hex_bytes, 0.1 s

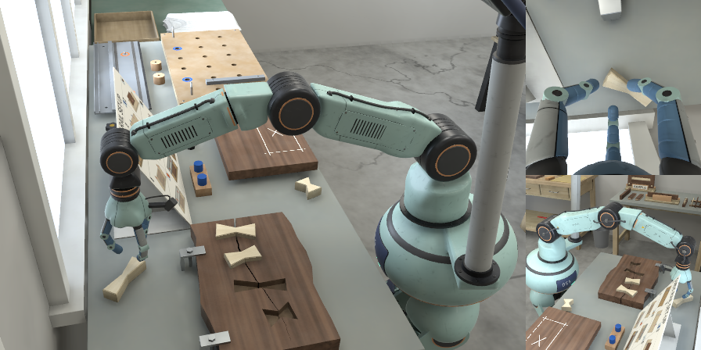R -258 840 890, 1 100 0, -39 0 -92, 48, tips 0 -32 147, 27 16 147, -28 16 147. Base. Camera 916, 2 58 81, 100 -3 0

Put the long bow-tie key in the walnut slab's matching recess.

7FA7FC854800800800AA6800800800800800800800800800800800800
